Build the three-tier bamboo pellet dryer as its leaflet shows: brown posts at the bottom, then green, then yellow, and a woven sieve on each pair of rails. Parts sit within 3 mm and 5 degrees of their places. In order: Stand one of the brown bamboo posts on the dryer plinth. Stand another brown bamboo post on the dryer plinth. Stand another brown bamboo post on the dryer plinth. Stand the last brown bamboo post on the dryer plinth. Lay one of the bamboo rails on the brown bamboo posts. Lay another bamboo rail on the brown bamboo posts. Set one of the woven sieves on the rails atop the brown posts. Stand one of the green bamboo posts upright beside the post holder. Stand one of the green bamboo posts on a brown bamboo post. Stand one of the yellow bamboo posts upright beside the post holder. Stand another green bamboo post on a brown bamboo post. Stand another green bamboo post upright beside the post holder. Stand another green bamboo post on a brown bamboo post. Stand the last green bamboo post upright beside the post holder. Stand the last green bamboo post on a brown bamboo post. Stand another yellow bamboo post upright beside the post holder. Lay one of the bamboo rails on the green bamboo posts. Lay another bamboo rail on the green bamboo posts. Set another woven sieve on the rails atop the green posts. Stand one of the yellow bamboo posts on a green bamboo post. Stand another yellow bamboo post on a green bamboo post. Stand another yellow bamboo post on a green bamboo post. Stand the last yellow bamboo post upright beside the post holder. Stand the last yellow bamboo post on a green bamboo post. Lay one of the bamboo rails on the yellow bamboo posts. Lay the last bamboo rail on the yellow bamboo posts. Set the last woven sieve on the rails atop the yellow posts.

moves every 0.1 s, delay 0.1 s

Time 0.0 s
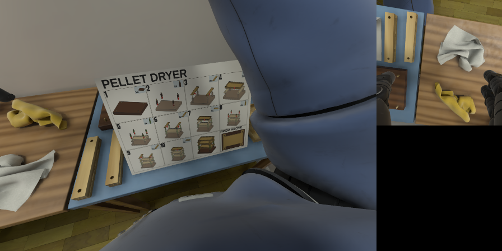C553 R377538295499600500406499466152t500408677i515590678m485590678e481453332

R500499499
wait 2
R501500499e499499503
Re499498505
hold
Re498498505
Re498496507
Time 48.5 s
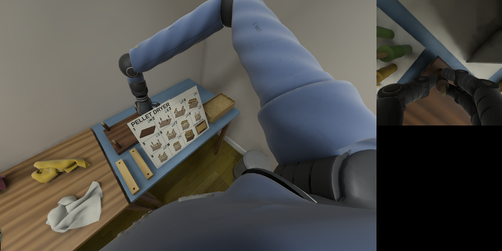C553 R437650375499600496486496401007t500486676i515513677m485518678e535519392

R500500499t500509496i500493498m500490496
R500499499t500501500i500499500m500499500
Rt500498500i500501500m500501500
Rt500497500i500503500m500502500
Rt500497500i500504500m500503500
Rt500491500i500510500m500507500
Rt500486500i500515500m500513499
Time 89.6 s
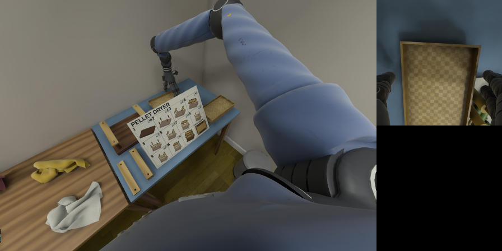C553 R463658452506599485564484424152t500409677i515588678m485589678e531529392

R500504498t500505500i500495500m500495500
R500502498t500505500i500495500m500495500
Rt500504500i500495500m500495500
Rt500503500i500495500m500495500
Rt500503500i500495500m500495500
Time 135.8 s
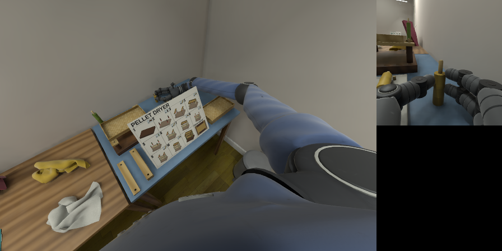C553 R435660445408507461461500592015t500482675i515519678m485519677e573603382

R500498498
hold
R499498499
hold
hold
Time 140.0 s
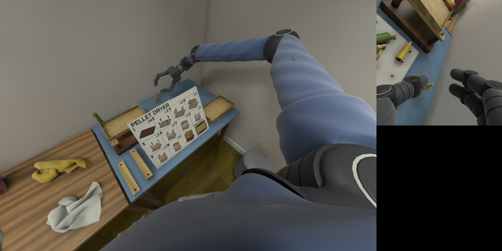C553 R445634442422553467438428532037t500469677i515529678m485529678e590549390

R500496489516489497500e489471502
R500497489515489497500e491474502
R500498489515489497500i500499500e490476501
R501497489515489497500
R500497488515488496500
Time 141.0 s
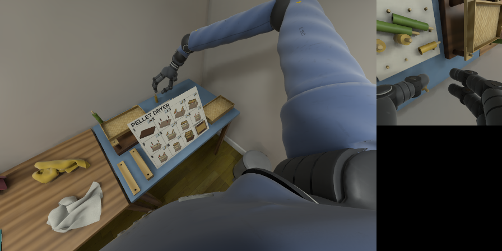C553 R447633432441577475433436462034t500471677i515527678m485528678e582520390

R500498488513486495500e486488500
R499498488512486495500e486492501
R500498489511485495500e485491501
R500498489511485495500e485492501
R499498488511485495500t500502500i500499500m500499500e486491500
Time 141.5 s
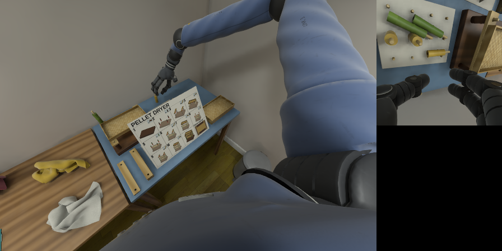C553 R448633426453586480443454432033t500471677i515527678m485527678e576513389

R499497488510485495500t500505499i500497499m500497499e481489500
R500497489510484494500t500501500i500499500m500499500e481488500
R500498488509484494500e483494501
R500498488509484494500e482493500
R500498489509484494500
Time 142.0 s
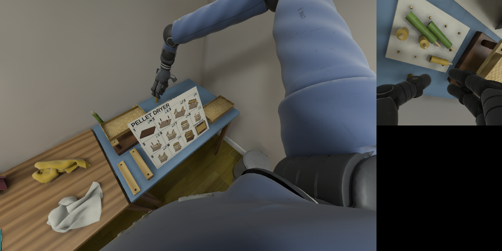C553 R448633420467593486464473411030t500474676i515526678m485526678e569507389

R499498489508483493500e477488499
R500498489507484493500e480496501
R500498488507484493500i500499500m500499500e480495500
R500499488506483493500e476488497
R499498488506483493500e475491498
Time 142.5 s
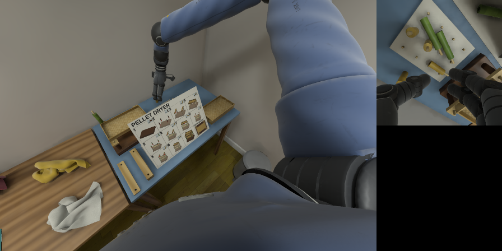C553 R449633415481598492491490401031t500473676i515526678m485526678e560502388

R500498489505483492500e479500501
R500498489505483492500t500501500m500499500e478499500
R500499489504483492500t500505499i500497499m500497499e473491496
R499500488504484492500t500501500i500499500m500499500e471489495
R499502488503485493500e475494497
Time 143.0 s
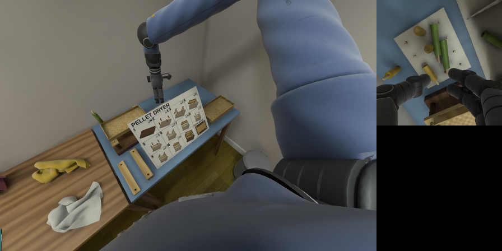C553 R450632410496600498523499403028t500474676i515525678m485525678e548496386

R500510489502488494500i500501501m500501501e482510503
R500523491502492496500e488524508
R500533492501495497500
R500538492
R499535493
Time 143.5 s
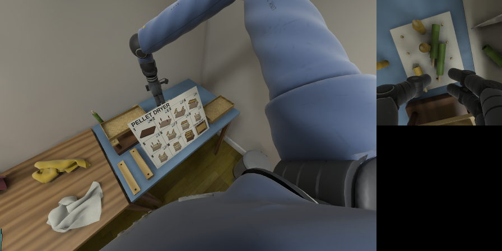C553 R450642405505600502542500409028t500474676i515525678m485525678e539501387

R499527495
R500515497
R500506498
hold
hold
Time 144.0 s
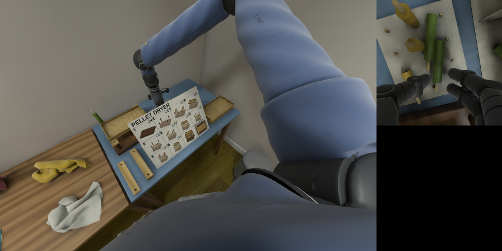C553 R451655403506600502542499409028t500474676i515525678m485525678e536510390

R498505500499500502500t500497500i500503500m500503500
R496511501499501504500t500496500
R497515501
R499514500500500502500e499512503
R499512498
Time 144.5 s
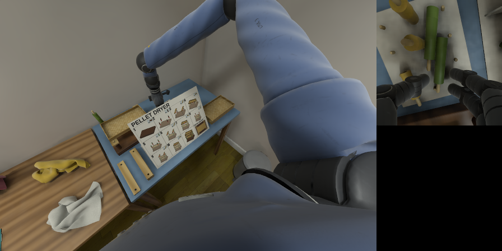C553 R449659404502600501541500409034t500471676i515527678m485527678e538514391

R499508498t500504500i500495500m500495500
R500504499i500494500m500494500
R500501500t500505500
Rt500504500i500494500m500494500
R500500499t500504500i500494500m500494500
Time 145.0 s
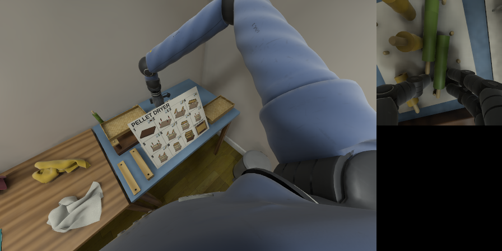C553 R449664404501600501541500409027t500474676i515523678m485524678e538517392

Rt500504500i500494500
Rt500504500i500499499m500494499
Rt500499500m500494500
Rt500503499i500495498m500497499
Rt500511496i500488497m500491497
Rt500520492i500483494m500486494
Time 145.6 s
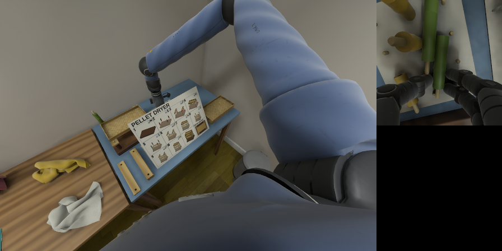C553 R449664404501600500542500409019t500478677i515519678m485518678e538517392

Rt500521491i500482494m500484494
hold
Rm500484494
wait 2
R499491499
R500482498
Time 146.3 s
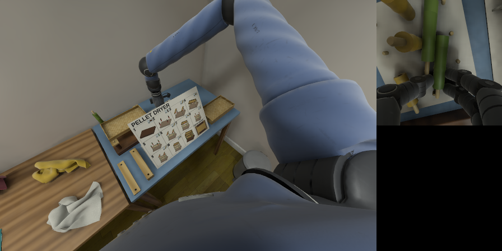C553 R449664404501600501541500409016t500480676i515518678m485517678e538517392

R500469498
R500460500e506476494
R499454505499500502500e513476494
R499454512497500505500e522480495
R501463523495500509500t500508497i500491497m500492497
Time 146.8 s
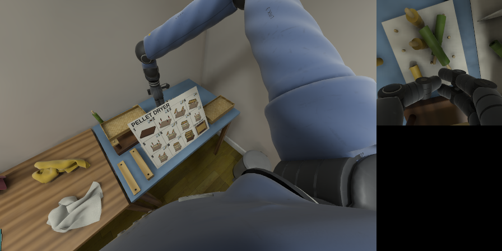C553 R449644406499600500541501409000t500494670i515506674m485506674e543506389

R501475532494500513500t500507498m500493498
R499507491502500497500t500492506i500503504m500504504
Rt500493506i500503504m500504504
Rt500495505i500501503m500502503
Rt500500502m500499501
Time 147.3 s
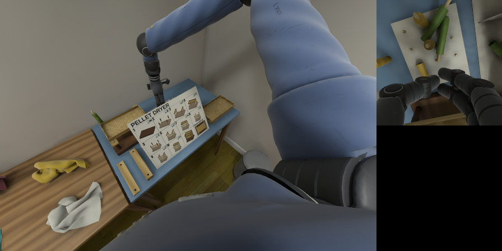C553 R449641407496600499541501409000t500488675i515508678m485508677e547504389

Rt500504501i500499500
R503499500500501501500t500502499i500497499
R504498502500504502500t500509496i500493497m500493497
R506497504500507505500t500510495i500492496m500492497e521504501
R510497506500510508500t500504497i500498498m500497498e536510502
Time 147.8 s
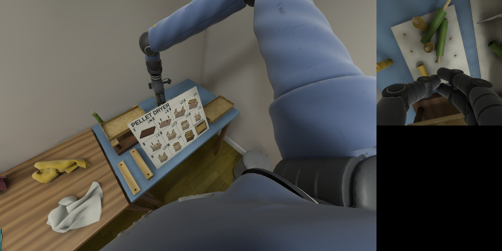C553 R450640408493600499538502407000t500492675i515505677m485505677e550504389

R515496508499513510500t500496500i500506500m500505500e548516502
R517497509499515511500t500489501i500512501m500512501e552518500
R517496510499516512500t500492502i500509502m500509502e552517497
R516496509498515512500t500490501i500511501m500511501e552521496
R516496509497515512500t500494501e552522494
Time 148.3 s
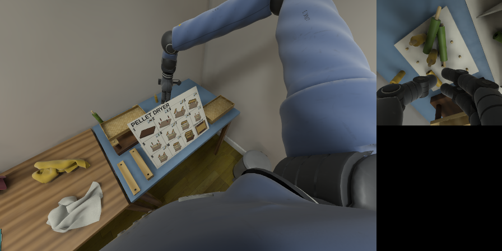C553 R458639414474597502511505401007t500484676i515514678m485514678e574510389

R516496510496515512500t500493500i500508500m500508500e551523492
R516496510496514512500
R517497510495514512500t500494500i500506500m500506500
R517497510494514512500t500495500i500505500m500505500
R517498509494513512500t500495500i500505500m500505500
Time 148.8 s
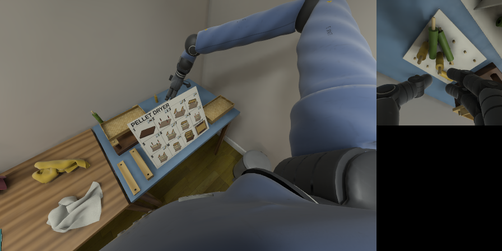C553 R467637420455589504484496401025t500475676i515523678m485523678e600521384

R515499508494512512500t500495500i500505500m500505500
R516501506494512512500
R516503504494511511500t500497500i500503500m500503500
R516506503494511511500e531521484
R515507501494510511500t500498500i500502500m500502500e527522484
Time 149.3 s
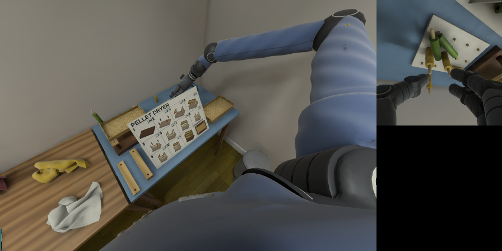C553 R475638425438578506465479409037t500469676i515529678m485529678e620534377

R514508500493509510500t500499500i500501500
R515511499493508510500
R515511498494507509500
R515511497494507509500
R514511497493507509500
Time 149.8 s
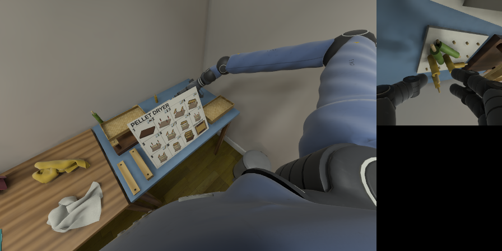C553 R483644425427568507456461419040t500468676i515530678m485531678e634545369

R513512497494506508500
R511510497495505507500
R508506498496504505500
R504502498498502503500
hold
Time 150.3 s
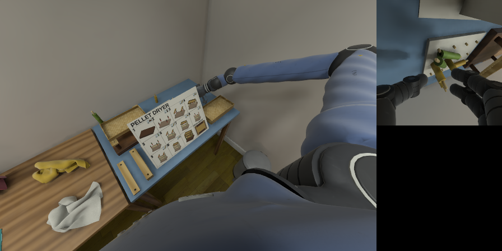C553 R489649425420559508454447428040t500468676i515530678m485531678e642553362

hold
R497503499501498499500m500499500
R494507498502496499500i500499500m500500501
R492509497503495499500t500503499i500497499m500498499e489501510
R492509497504494499500t500502500i500499500m500498500
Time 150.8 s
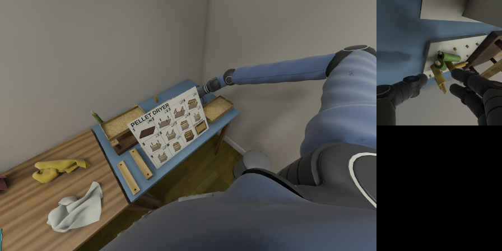C553 R488652424419559506457449426040t500468676i515530678m485530678e641554363

R492509497504494499500t500503499i500498499
R493510497503494499500t500505499i500496499m500496499
R490513497502496499500t500500501i500500501m500500501
R487513499502497499500i500501501m500501500
R488511499t500497501
